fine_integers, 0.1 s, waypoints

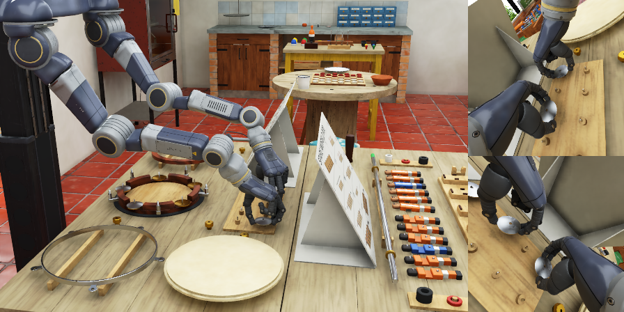R 655 -143 26, 2 0 -100, 96 26 2, 41, tips 15 19 124, 24 75 125, 7 75 125, -10 40 64, -21 39 57. L 653 -22 41, 1 -2 -100, -65 76 -2, 41, tips 15 -19 124, 24 -75 125, 6 -75 125, -10 -40 63, -21 -39 57. Base. Camera 829 -1405 654, -19 93 -33, 98 19 -1
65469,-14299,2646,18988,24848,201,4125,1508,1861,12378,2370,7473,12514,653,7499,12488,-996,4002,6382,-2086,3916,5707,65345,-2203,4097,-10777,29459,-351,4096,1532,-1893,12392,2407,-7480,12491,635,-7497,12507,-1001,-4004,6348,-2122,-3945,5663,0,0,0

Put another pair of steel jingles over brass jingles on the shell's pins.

65438,-14219,3570,19067,24955,44,2642,1590,2694,12233,2339,7005,12432,648,6993,12384,-1001,4010,6176,-1992,3915,5438,63248,-1484,7085,-10765,29476,-325,2629,1600,-2773,12246,2368,-7113,12436,633,-7061,12418,-1000,-4002,6003,-2022,-4044,5469,58,-7,3
